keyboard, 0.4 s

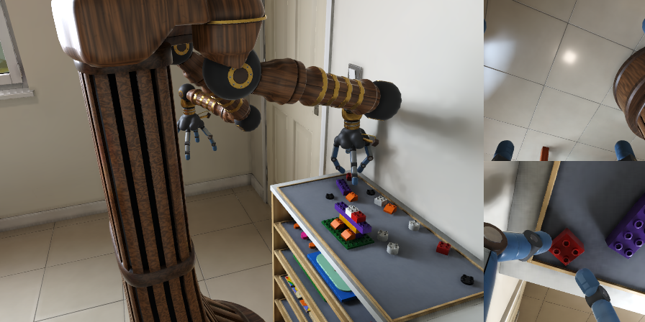R 411 714 1426, 6 100 -1, -99 6 15, 45, tips 0 -32 178, 146 0 158, 0 32 179, -145 0 159. L -277 753 1807, 0 100 -1, 99 0 -11, 195, tips 0 110 179, 110 0 179, 0 -110 179, -110 0 179. Base. Camera 767, -2 42 91, 100 4 0

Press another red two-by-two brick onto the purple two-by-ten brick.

R> d1 f18 s2 e1 x18 thumb 0 7 1 middle 0 -8 -1
